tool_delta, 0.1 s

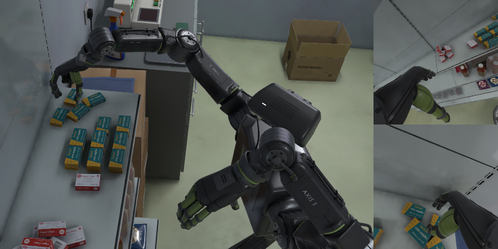R -296 1004 1075, -5 96 -28, -96 3 28, 47, tips 15 16 125, 24 78 125, 6 78 126, -10 40 66, -22 39 59. L 111 832 561, 0 100 0, 98 0 22, 96, tips 15 12 123, 21 -106 124, 4 -106 125, -13 -107 122, -28 -104 102. Base. Camera 2302, 5 72 70, 100 -8 0

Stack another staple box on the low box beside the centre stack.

R481500493499485497501t500500500i500500500m500500500r500500500l500500500 L500500500500500500500
